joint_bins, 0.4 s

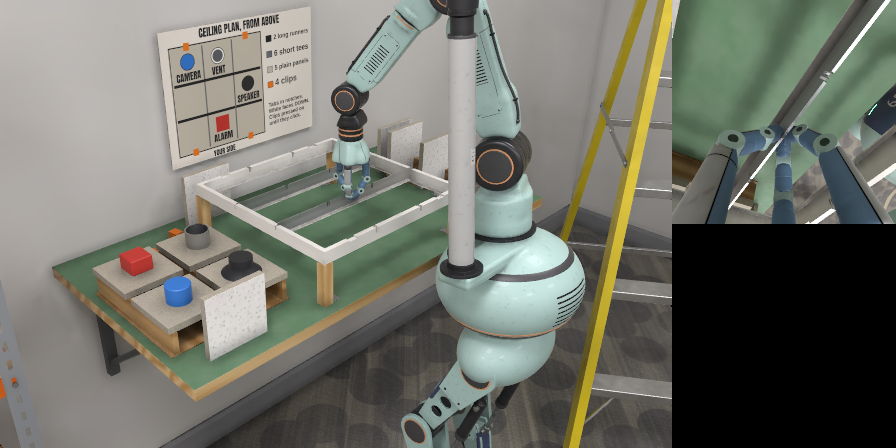R joints -22 9 130 -3 37 -158, 317 130 138, -3 -1 -100, -100 -4 3, 0, tips 0 -10 145, 4 2 146, -5 2 145. Torso joints 303. Base. Camera -790 1264 891, 63 -62 -47, -70 -72 0

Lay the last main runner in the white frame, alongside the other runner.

128 132 129 128 123 129 56 128 123 133 133 131 137 123 131 136 128 128 128 128
